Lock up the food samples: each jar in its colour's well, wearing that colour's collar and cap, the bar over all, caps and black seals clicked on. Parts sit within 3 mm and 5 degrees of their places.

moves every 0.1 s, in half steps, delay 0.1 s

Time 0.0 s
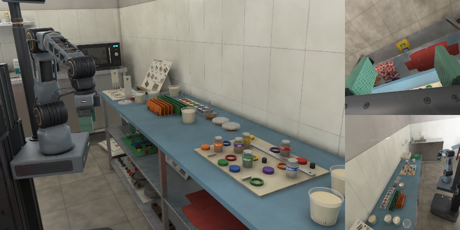C516 R425578491499600501484499599094e370507552

hold
B503500502
B512500508
B525500516
B537501524
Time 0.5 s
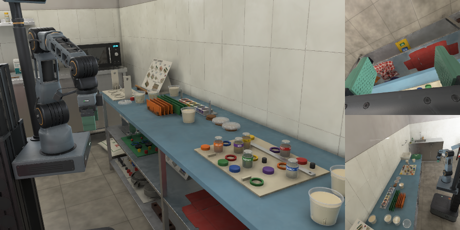C516 R431578494500600501482499598094e375507554

B547501530
R502500501 B555502535
B562502538
B565502540
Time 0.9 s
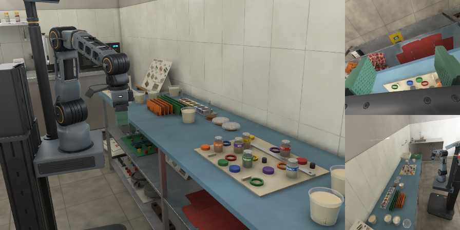C516 R459578507499600501472499596094e398507561

R502500501 B566502540
B565502540
B561502538
B554502533
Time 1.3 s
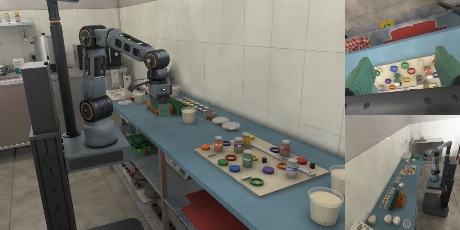C516 R492578526499600500461499592094e424507573

B545501528
B535501520
B523501513
R497500497 B510500506
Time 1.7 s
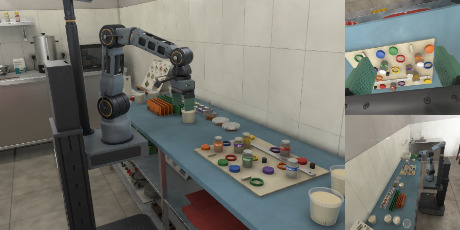C516 R509578540499600500455499589094e438507581

hold
hold
hold
hold
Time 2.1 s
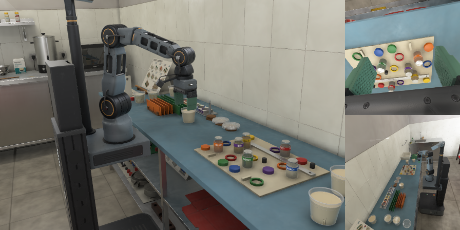C516 R509578539499600500455499589094e438507581

hold
hold
hold
R505502497499510502468
R512504495499520504500
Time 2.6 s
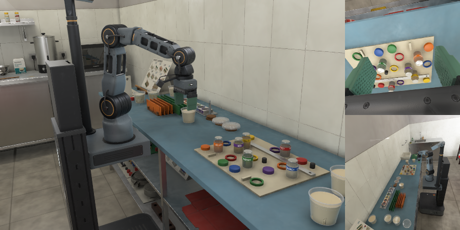C516 R509578539499600500457499590094e439507581

R519504493498528506500
R523504491496534507500
R523506491498536509500
R525508493501536508500
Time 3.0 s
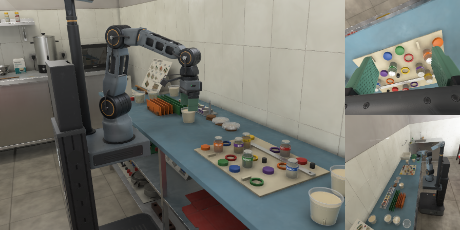C516 R514579537493600499479499598076e445509578

R525508493501536508500
R524506494498536509500
R524506494499536510500
R525506493501536508500
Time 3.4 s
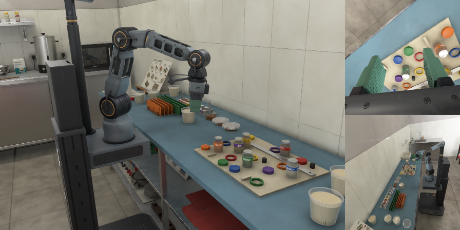C516 R520581536485599502510499600062e453511574

R527508494502536507500
R528506495502536507500
R528506495503536508500
R531508495503536508500
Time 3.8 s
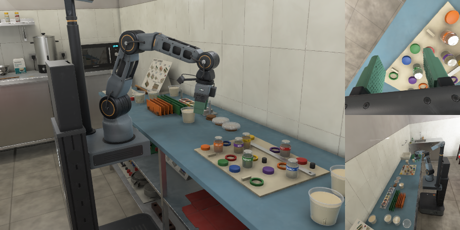C516 R525582535481598507533499594062e461515570

R531508495503536508500
R528508495505536507500
R528508495505536507500
R529508494505536507500
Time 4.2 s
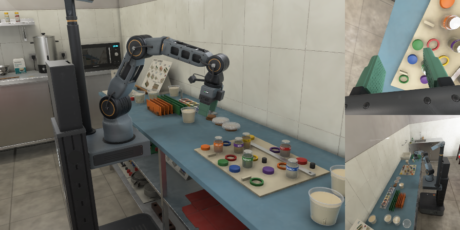C516 R531584534478596515557500582062e468520566

R532508493506536505500
R532508493506536505500
R531506495506536505500
R532508496507536504500
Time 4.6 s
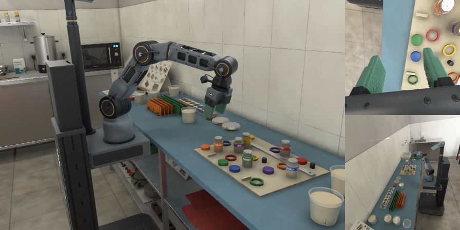C516 R538585532479595525577500564062e475526561

R534508495509536505500
R535508493509536505500
R535508490507536504500
R533508492509536502500
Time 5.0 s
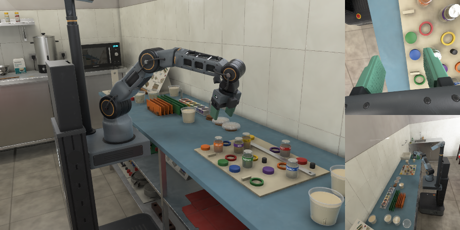C516 R545587531484592535591500541062e480534556

R533510492509536502500
R536510492509536502500
R536508492508536499500
R535508490508536499500
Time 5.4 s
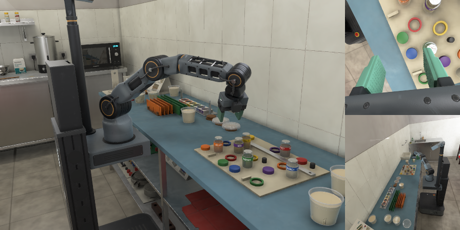C516 R553589529493590544599500515062e484541552

R536510489508536499500
R538510490510536501500
R538510490510536498500
R536510489510536498500
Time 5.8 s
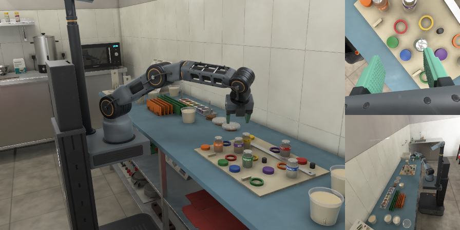C516 R562591527508586550599500485062e487547549

R537510487508538497500
R537512487508538497500
R537510487508536497500
R539510486508536497500
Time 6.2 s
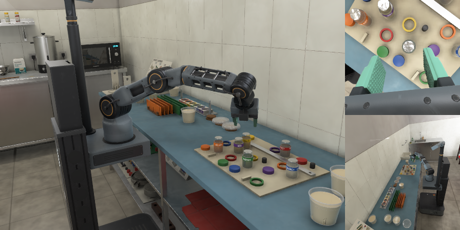C516 R568594525521583551592500462062e488551547

R539510486507536495500
R539512486507536495500
R539512486508536494500
R540512484508536494500
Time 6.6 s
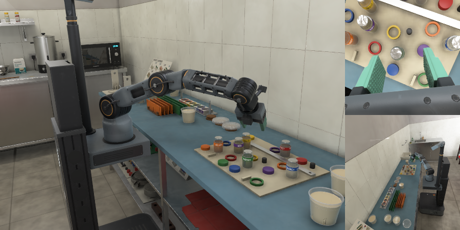C516 R577596522537579548579500439062e488554546

R539512486507536492500
R540514484504536493500
R540514484505538494500
R540514484507538492500
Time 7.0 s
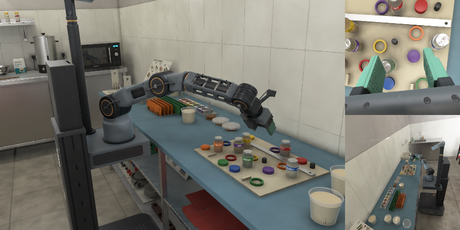C516 R586599518554575538557501418062e489554546

R539512486505536491500
R537512485502536491500
R539512483502536491500
R539514483502536491500
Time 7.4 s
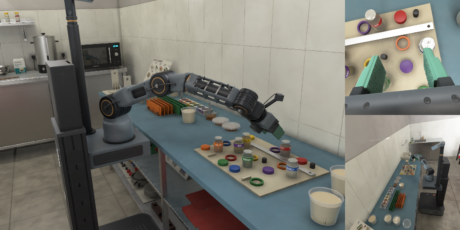C516 R594602515566571526536500407062e490554548

R540514484502536491500
R537514485502538491500
R537514485501538490500
R537514485501536490500
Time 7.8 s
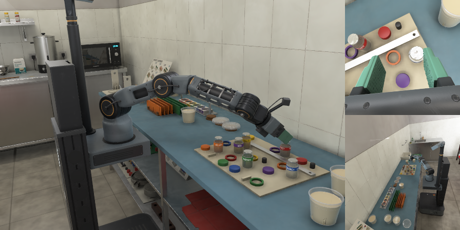C516 R603605511575565505506500400062e492556550

R537520485499536492500
R534526485498534493500
R523524491498522493500
R511520496498512496500
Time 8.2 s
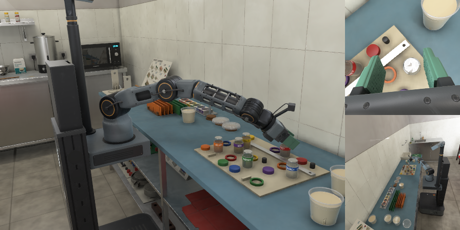C516 R608610509578562490487500401062e496562552

R504512498
hold
hold
hold
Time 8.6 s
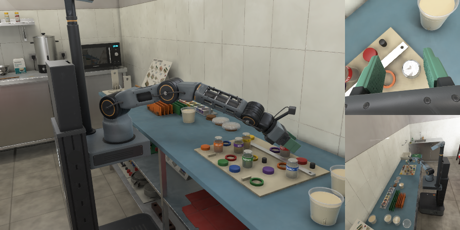C516 R609611508578561488485500401062e496563552

hold
R500508497501504498490
R502520494500508497500
R505534488500512494500
R506544487498514493500
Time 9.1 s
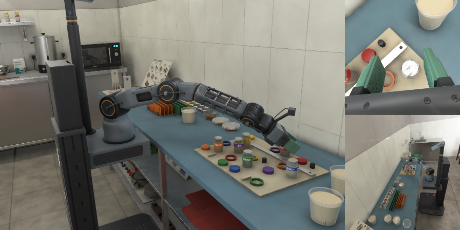C516 R609615507579560484480500402055e497565552

R504546490500510494500
R503542497500506497500
R500532497
R500520500
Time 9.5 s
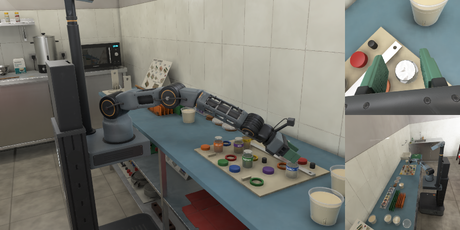C516 R610623506579558480475500403052e498570552

R500508500
R500502500
hold
R500500500500500500460
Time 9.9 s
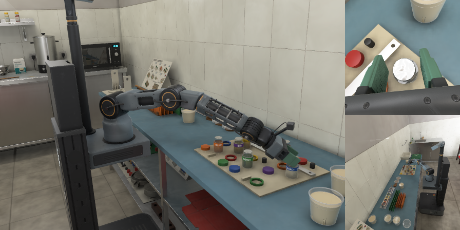C516 R610625506579558479475500403052e498570552

R500500500500500500460
R500500500500500500460
R500500500500500500460
R500500500500500500460
hold
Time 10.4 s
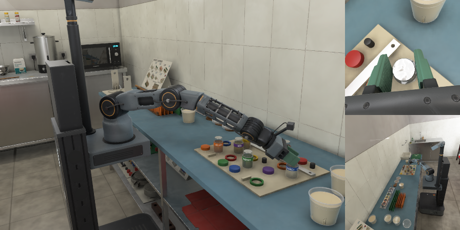C516 R610625506579558479475500403035e498570552

R500498500
R500486500
R499466504
R494440519500496500500
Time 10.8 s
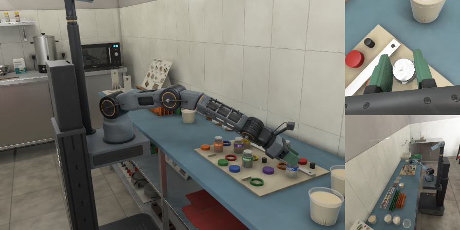C516 R610624506579558479475500403035e498568552

R488426538500492500500
R481434565500486500500
R474452591500482500500
R470470604500478500500
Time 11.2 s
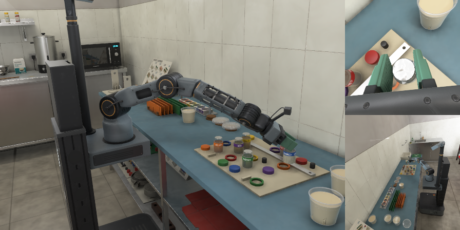C516 R606609519581557487483500401035e493550558

R469482608499478502500
R468488610499478502500
R468488613500476500500
R468488610500476500500
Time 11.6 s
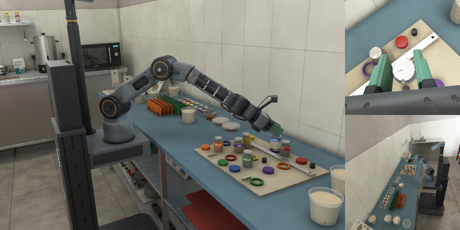C516 R600606539582557497497500400035e487537566

R468488610500478500500
R468488613502478501500
R468488613502476501500
R470490611500476500500
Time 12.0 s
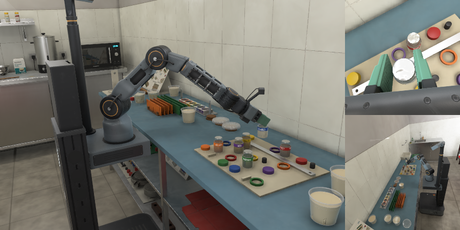C516 R593602565581557513515500401035e482528575

R468490613500476500500
R468490613500476500500
R468490610500478500500
R468490610500478500500
